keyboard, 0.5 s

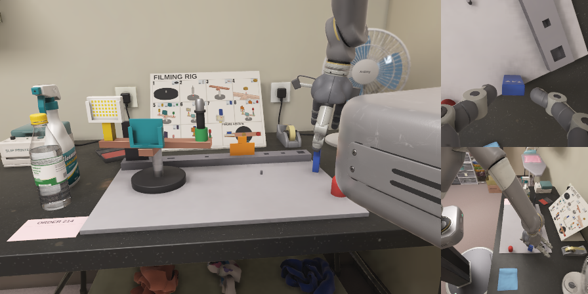R 265 227 770, -12 99 10, 40 -4 92, 44, tips 0 -36 176, 30 124 157, 0 32 178, -30 124 157. Camera 330, -1 30 95, 100 2 0

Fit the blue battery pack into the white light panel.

> f23 x13 thumb 0 3 2 index 0 1 -1 middle 0 -2 2 ring 0 2 -2
